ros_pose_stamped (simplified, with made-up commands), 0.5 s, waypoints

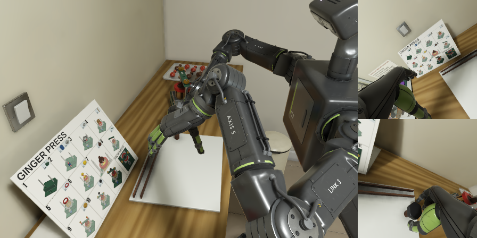R 504 -244 76, 1 1 -100, 83 -56 0, 34, tips 15 13 124, 15 80 126, 6 43 74, -10 40 66, -22 39 60. L 449 196 307, 0 0 -100, -100 0 0, 96, tips 15 12 123, 21 -106 124, 4 -106 125, -13 -107 122, -28 -104 102. Base. Camera 385 726 736, 9 -84 -54, -99 -11 -1
right_pose: {position: {x: 0.5038, y: -0.2438, z: 0.0761}, orientation: {x: -0.882, y: -0.471, z: -0.006, w: 0.004}}
right_gripper: {position: 0.0337}
right_thumb: {thumb_x: 0.0152, thumb_y: 0.0131, thumb_z: 0.1243}
right_index: {index_x: 0.0152, index_y: 0.0805, index_z: 0.1255}
right_middle: {middle_x: 0.0063, middle_y: 0.0432, middle_z: 0.0742}
right_ring: {ring_x: -0.0099, ring_y: 0.0402, ring_z: 0.0660}
right_little: {little_x: -0.0216, little_y: 0.0391, little_z: 0.0598}
left_pose: {position: {x: 0.4490, y: 0.1960, z: 0.3069}, orientation: {x: 0.708, y: -0.707, z: -0.001, w: 0.001}}
left_gripper: {position: 0.0960}
left_thumb: {thumb_x: 0.0150, thumb_y: 0.0120, thumb_z: 0.1231}
left_index: {index_x: 0.0211, index_y: -0.1056, index_z: 0.1242}
left_middle: {middle_x: 0.0040, middle_y: -0.1062, middle_z: 0.1253}
left_ring: {ring_x: -0.0126, ring_y: -0.1069, ring_z: 0.1215}
left_little: {little_x: -0.0282, little_y: -0.1044, little_z: 0.1022}
base: {forward: 0.0000, left: 0.0000, turn_left: 0.000}

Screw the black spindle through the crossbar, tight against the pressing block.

right_pose: {position: {x: 0.5045, y: -0.2436, z: 0.0709}, orientation: {x: -0.882, y: -0.471, z: -0.007, w: 0.004}}
right_gripper: {position: 0.0216}
right_thumb: {thumb_x: 0.0152, thumb_y: 0.0212, thumb_z: 0.1243}
right_index: {index_x: 0.0152, index_y: 0.0711, index_z: 0.1256}
right_middle: {middle_x: 0.0063, middle_y: 0.0432, middle_z: 0.0743}
right_ring: {ring_x: -0.0099, ring_y: 0.0402, ring_z: 0.0669}
right_little: {little_x: -0.0214, little_y: 0.0391, little_z: 0.0599}
left_pose: {position: {x: 0.4490, y: 0.1961, z: 0.3069}, orientation: {x: 0.707, y: -0.707, z: -0.001, w: 0.001}}
base: {forward: -0.0001, left: 0.0001, turn_left: 0.000}
